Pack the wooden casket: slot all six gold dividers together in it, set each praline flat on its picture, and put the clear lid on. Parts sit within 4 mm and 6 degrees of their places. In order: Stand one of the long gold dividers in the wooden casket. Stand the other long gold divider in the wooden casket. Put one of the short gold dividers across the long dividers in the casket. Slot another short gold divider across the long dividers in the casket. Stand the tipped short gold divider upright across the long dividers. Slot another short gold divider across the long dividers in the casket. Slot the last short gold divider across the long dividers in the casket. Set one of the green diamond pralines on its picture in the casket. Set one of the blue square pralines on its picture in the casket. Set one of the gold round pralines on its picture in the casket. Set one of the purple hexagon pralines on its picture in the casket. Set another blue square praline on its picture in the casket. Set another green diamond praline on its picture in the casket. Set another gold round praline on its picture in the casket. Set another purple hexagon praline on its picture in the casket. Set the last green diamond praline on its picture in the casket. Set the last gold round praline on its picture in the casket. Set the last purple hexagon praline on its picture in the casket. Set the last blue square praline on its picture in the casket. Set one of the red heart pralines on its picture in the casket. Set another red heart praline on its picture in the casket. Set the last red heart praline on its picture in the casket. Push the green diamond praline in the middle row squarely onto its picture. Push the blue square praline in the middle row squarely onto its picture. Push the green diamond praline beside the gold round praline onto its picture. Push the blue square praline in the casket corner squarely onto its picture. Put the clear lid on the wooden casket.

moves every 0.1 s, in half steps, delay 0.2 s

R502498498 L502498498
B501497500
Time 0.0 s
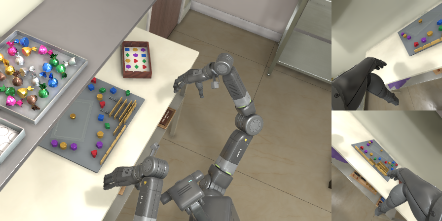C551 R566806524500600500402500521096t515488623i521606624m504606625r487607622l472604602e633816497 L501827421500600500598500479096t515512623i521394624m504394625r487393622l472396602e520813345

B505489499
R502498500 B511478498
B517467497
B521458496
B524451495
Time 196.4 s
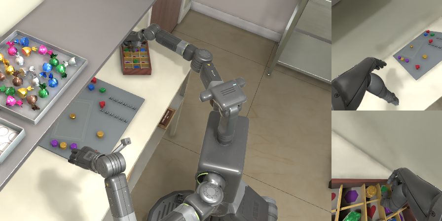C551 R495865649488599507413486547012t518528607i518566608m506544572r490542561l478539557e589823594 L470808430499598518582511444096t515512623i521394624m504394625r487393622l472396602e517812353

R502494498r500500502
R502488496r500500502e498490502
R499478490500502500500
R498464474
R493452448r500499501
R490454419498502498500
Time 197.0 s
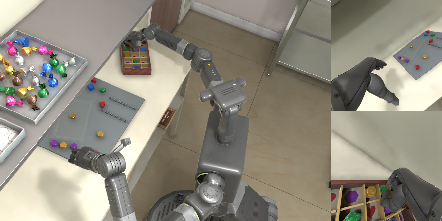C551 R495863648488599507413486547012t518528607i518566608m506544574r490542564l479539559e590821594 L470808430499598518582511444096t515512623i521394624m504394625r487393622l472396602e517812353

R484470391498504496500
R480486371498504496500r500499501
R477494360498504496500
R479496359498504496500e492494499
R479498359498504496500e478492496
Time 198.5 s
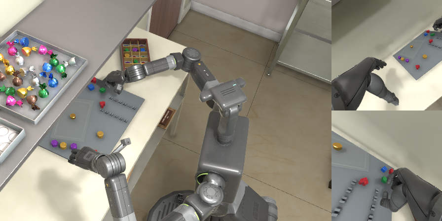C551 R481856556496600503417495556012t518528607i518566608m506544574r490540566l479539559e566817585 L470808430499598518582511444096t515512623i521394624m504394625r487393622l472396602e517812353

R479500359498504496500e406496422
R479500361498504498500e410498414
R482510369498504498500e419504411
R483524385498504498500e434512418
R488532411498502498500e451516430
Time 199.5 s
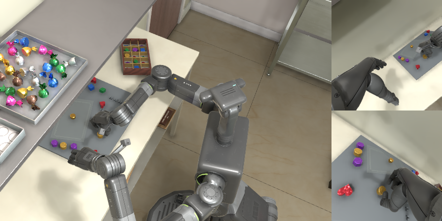C551 R472863504500600500421500561012t518528607i518566608m506544574r490540566l479539559e536820555 L470808430499598518582511444096t515512623i521394624m504394625r487393622l472396602e517812353

hold
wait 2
R502498504
R503500506
hold
hold
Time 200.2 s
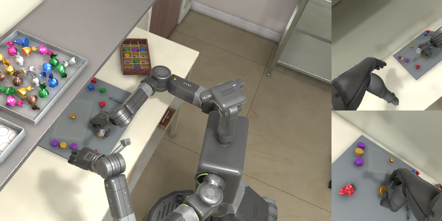C551 R472863504500600500421500561012t518528607i518566608m506544574r490540566l479539559e537820555 L470808430499598518582511444096t515512623i521394624m504394625r487393622l472396602e517812353

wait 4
R502500502t499494501i499506500
R502502502
R502508502500502500500t499495500
R500512504
R502518502t500500499
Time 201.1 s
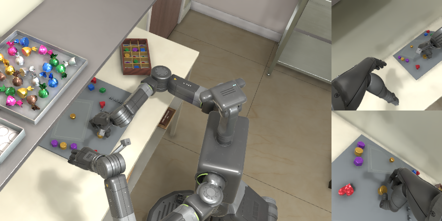C551 R472864505500600500421500561020t517523607i517571608m506544574r490540566l479539559e537821555 L470808430499598518582511444096t515512623i521394624m504394625r487393622l472396602e517812353

R502520502
R502518502
R502510502
R502504502
hold
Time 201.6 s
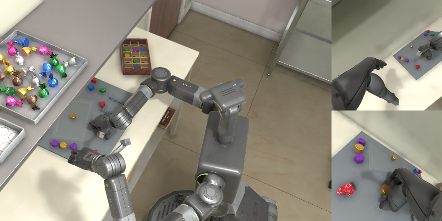C551 R472869505500600500421500562020t517522606i517572608m506544574r490540566l479539559e537823555 L470808430499598518582511444096t515512623i521394624m504394625r487393622l472396602e517812353

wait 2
Rt500505500i500495500
hold
Rt501504500
Rt501502500i501495500
Rt500499500i500499500
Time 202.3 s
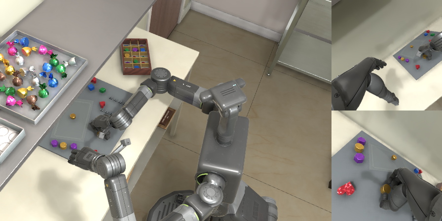C551 R472869505500600500421500562014t517526606i517567608m506544574r490540566l479539559e537823555 L470808430499598518582511444096t515512623i521394624m504394625r487393622l472396602e517812353

Ri500498499m500500499r500500499l500500499
Rt499501499i500498499m500500497r500500497l500500497
Rt500503499i501496499
Rm500500497r500500497
Rm500500497r500500497l501501498
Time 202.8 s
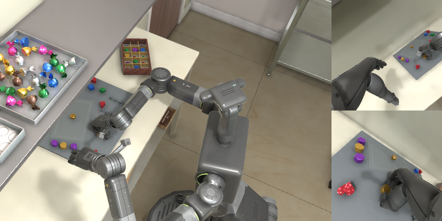C551 R472869505500600500421500562014t517526606i517566607m506544572r490540564l479539558e537823555 L470808430499598518582511444096t515512623i521394624m504394625r487393622l472396602e517812353

Rm500500497l501501498
Rm500500497r500501498l500501498
R502490500r500501498l500500498
R502478500
R502458504
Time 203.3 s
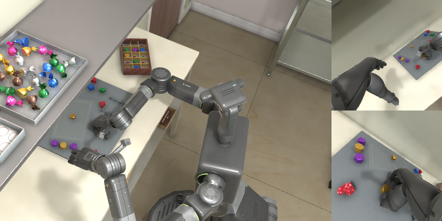C551 R472869505500600500421500562013t517527607i518565608m506544567r490540560l479541554e537823555 L470808430499598518582511444096t515512623i521394624m504394625r487393622l472396602e517812353

R505436508t500501499r500501500
R506430524l500500501e507460515
R512442541m500500501
R517464569
R521482592
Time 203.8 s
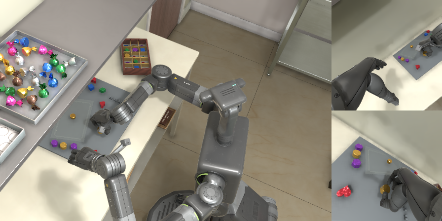C551 R473857507500600500421500562013t517527607i518566608m507544567r490541560l478540554e538816558 L470808430499598518582511444096t515512623i521394624m504394625r487393622l472396602e517812353

R524494610500500502500
R527498618e572502578
R527498618502500502500e575500573
R527496618e576498565
R527500618e578504559
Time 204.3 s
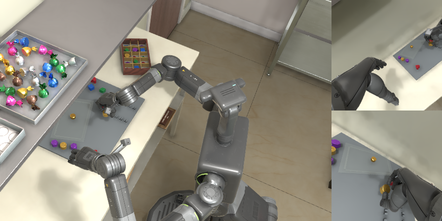C551 R478854531499600500421499561013t517527607i518566608m506544568r490541560l478540554e553816576 L470808430499598518582511444096t515512623i521394624m504394625r487393622l472396602e517812353

R527498620e579504553
R527500618500500502500e579504547
R527498618e578502541
R527496616502500502500
R527496618502502502500
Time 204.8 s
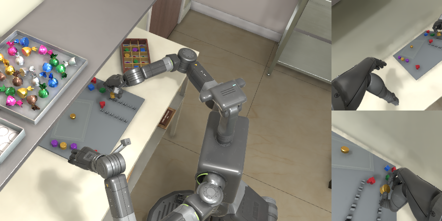C551 R484854560498600501421498561013t517527607i518565608m506544568r490541560l478540554e573817588 L470808430499598518582511444096t515512623i521394624m504394625r487393622l472396602e517813353

R527498616
R527498616502500502500
R527498618502500502500
R527496616e549496511
R527498616i500496498e541494508
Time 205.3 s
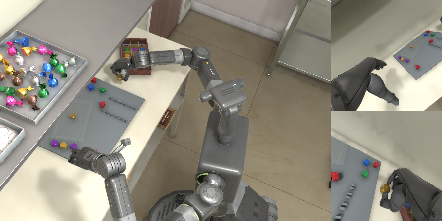C551 R490854589497600502421496561013t517527607i518565608m506544568r490541560l478540554e588818594 L470808430499598518582511444096t515512623i521394624m504394625r487393622l472396602e517812353

R525496616502500502500m500500499
R525498614l501500499
R527498614502500502500r500500499
R527496616
R527496616502500502500
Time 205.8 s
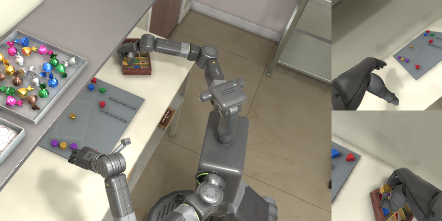C551 R496854618497600503421496562013t517527607i517565608m506544567r490541560l479540554e596818595 L470808430499598518582511444096t515512623i521394624m504394625r487393622l472396602e517812353

R527498614
R527498616502502504500
R524504608e465494495
R523514598
R517518577
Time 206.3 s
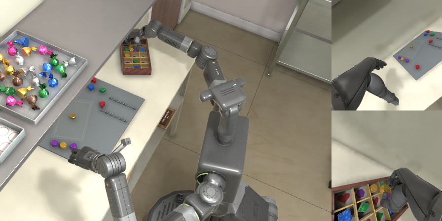C551 R502854647495600503422494562013t517527607i517565608m507544567r490541559l479540554e592818594 L470808430499598518582511444096t515512623i521394624m504394625r487393622l472396602e517812353

R513522551
R507514528
hold
R502498500502500500500
Rr500500501l500500501
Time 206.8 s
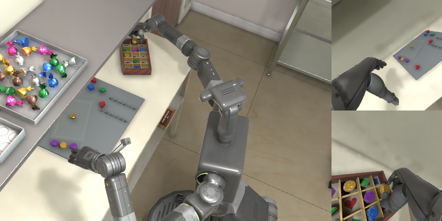C551 R505859662494600503422493562013t517527607i517565608m507544567r490541559l479540554e583818592 L470808430499598518582511444096t515512623i521394624m504394625r487393622l472396602e517812353

Rm500500501
hold
hold
R502494496
hold
R502494496
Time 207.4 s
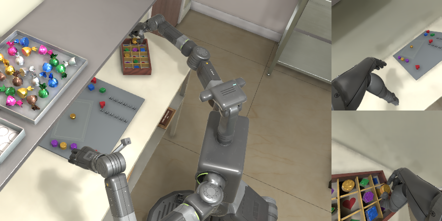C551 R505859662495600504422493562013t517527607i517565608m506544568r490541560l479540554e584818592 L470808430499598518582511444096t515512623i521394624m504394625r487393622l472396602e517812353

hold
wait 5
R500506498
R500516498
R500524498
R500522498
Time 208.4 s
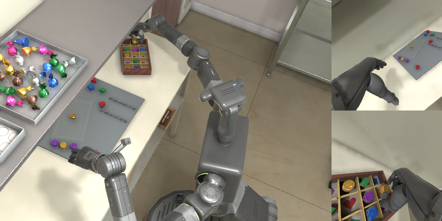C551 R505860662495600504422493562013t517527607i517565608m506544568r490541560l479540554e584819592 L470808430499598518582511444096t515512623i521394624m504394625r487393622l472396602e517812353

R502518498500502500500
R502510498
hold
hold
hold
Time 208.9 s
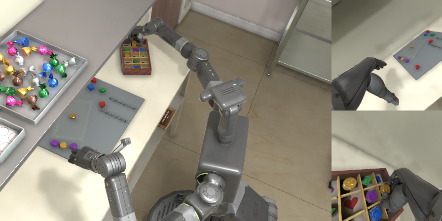C551 R505865662495600504422493563013t517527607i517565608m506544568r490541560l479540554e584821592 L470808430499598518582511444096t515512623i521394624m504394625r487393622l472396602e517812353

Rt499500499i500498499
Rt499500500i500499500
Rt500499500i500501500
Rt500498500i500502500
Rt500497500i499503500
Ri499504500m500500503r500500502l500500502
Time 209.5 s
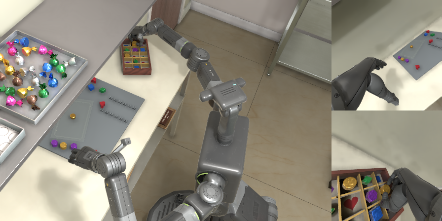C551 R505865662495600504422493563014t517526607i517566608m506544568r490541560l479540554e584821592 L470808430499598518582511444096t515512623i521394624m504394625r487393622l472396602e517812353

Rm500500504r500500503l500499504
Ri500502500m500500505
Rr500500502
Rm500500502r500500502l500500502
hold
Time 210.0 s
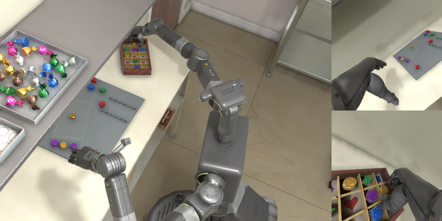C551 R505865662495600504422493563018t517523607i517570608m506544572r490541563l478539558e584821592 L470808430499598518582511444096t515512623i521394624m504394625r487393622l472396602e517812353

R502494498m500500501r500500502
R499486494r500499501l501500500
R497474490
R491462471r500499501
R485452443500502500500
R474456412
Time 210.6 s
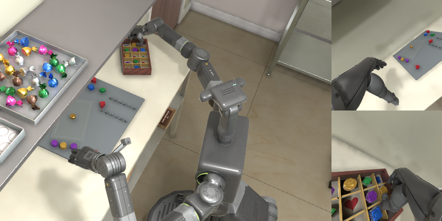C551 R504862661495600504422493563019t517523607i517570608m506544574r490540565l479539559e585820593 L470808430499598518582511444096t515512623i521394624m504394625r487393622l472396602e517812353

R463474385500504500500
R455490368498504498500e518494502
R452496356498504498500e504496500
R452496356498504498500e486494497
R452498354498504498500e469498493
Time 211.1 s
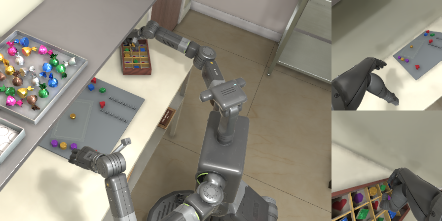C551 R496856636495600504424494565019t517523607i517570608m506544574r490540566l479539559e592818594 L470808430499598518582511444096t515512623i521394624m504394625r487393622l472396602e517812353

R450496356498506500500e457498490
R452494356498504500500e444498485
R454500358498504498500e434500480
R452496358498504498500e429498475
R452498356498504498500e416498466
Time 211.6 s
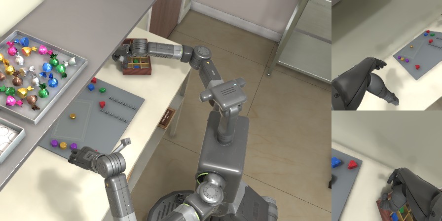C551 R484856601496600504427495568019t517523607i517570608m506544574r490540566l479539559e581817592 L470808430499598518582511444096t515512623i521394624m504394625r487393622l472396602e517812353

R452496358498504498500e412498458
R453496360498504498500e409498450
R454498358498506498500e406496441
R452498358e405496431
R452498358498504500500e406496420
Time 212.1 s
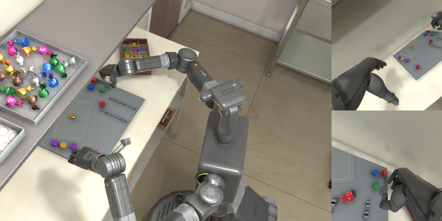C551 R472856567498600502429497571019t517523607i517570608m506544574r490540566l479539559e560817581 L470808430499598518582511444096t515512623i521394624m504394625r487393622l472396602e517812353

R455498360498504500500e411498412
R455498360498506500500e414496402
R455498362e419496391
R455500360500504498500e426496380
R455498360500504498500e434494370
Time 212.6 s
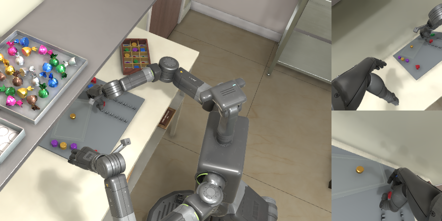C551 R460856532498600501433498574019t517523607i517570608m506544574r490540566l479539559e539816559 L470808430499598518582511444096t515512623i521394624m504394625r487393622l472396602e517812353

R455500362498504500500e443496361
R455508366498504500500e456500355
R461520381498504500500e471506360
R471530406e485512383
R482528437
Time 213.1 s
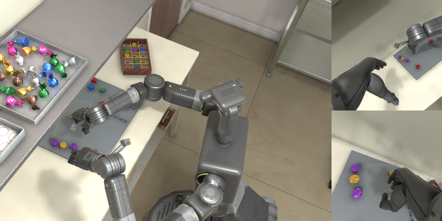C551 R448857497500600501435500576019t517523607i517570608m506544574r490540566l479539559e526815525 L470808430499598518582511444096t515512623i521394624m504394625r487393622l472396602e517812353

R491518467500502502500
hold
hold
hold
hold
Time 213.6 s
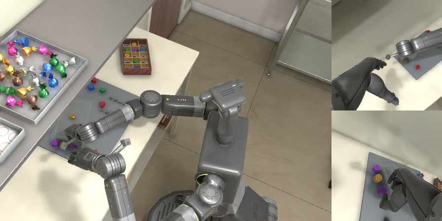C551 R445862485500600501436500577019t517523607i517570608m506544574r490540566l479539559e525817513 L470808430499598518582511444096t515512623i521394624m504394625r487393622l472396602e517812353

hold
hold
R504498504
R505500506
hold
R502498502
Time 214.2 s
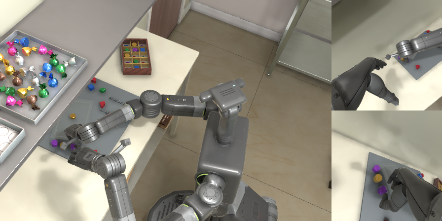C551 R445863486500600500436500577019t517523607i517570608m506544574r490540566l479539559e525817514 L470808430499598518582511444096t515512623i521394624m504394625r487393622l472396602e517812353

hold
hold
hold
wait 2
R502508504498502500500
R502518504
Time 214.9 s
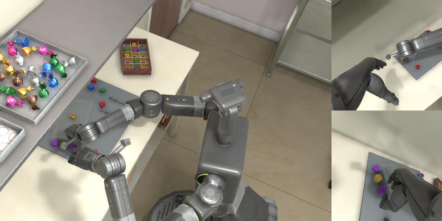C551 R445863486500600500436500577019t517523607i517570608m506544574r490540566l479539559e525817514 L470808430499598518582511444096t515512623i521394624m504394625r487393622l472396602e517812353

R502524504
R502524502500502500500
R502518502
R502512500
hold
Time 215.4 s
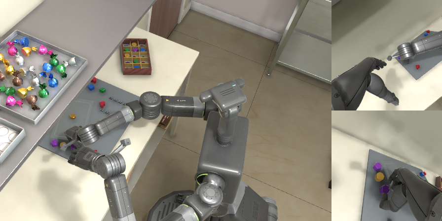C551 R445868486500600500438500578019t517523607i517570608m506544574r490540566l479539559e525820513 L470808430499598518582511444096t515512623i521394624m504394625r487393622l472396602e517812353

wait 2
Rt500503500i500497500
Rt500505500i500495500
hold
Ri501495500
Rt500499500i500499500
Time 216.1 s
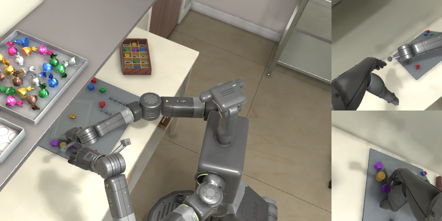C551 R444869486500600500438500578014t517526607i517567608m506544574r490540566l479539559e525821513 L470808430499598518582511444096t515512623i521394624m504394625r487393622l472396602e517812353

Rt500500499i500497499m500500499r500500499
Ri500497498m500500497r500500497l500500497
Rt501503498i501496498
Rm500500497r500500497
Rt500503499m500500497r500500497l500500498
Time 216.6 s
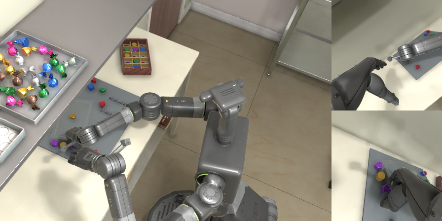C551 R444869486500600500438500578013t517527606i518565608m507544572r490540564l479539558e525821513 L470808430499598518582511444096t515512623i521394624m504394625r487393622l472396602e517812353

R502494502m500500497l500501498
R502484502m500500497r500501498
R504470502
R505448506
R507430511m500500499r499501498l500500499
